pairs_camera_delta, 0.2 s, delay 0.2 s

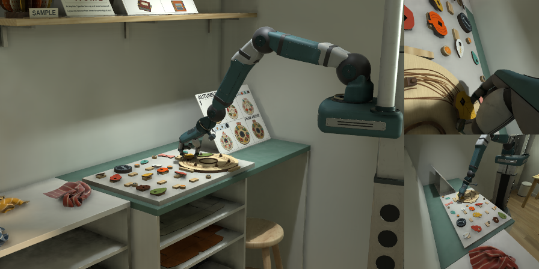R -54 87 2298, 2 83 55, -99 -5 11, 20, tips 15 22 124, 15 71 125, 6 44 69. Base. Camera 676, 0 -97 -24

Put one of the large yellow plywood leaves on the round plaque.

position x=-1 y=+3 z=+2 rotation rx=+0.1 ry=+0.1 rz=+0.0 grip=-15 thumb thumb_x=+0 thumb_y=+3 thumb_z=+0 index index_x=+0 index_y=-4 index_z=-1 middle middle_x=+0 middle_y=+0 middle_z=+0
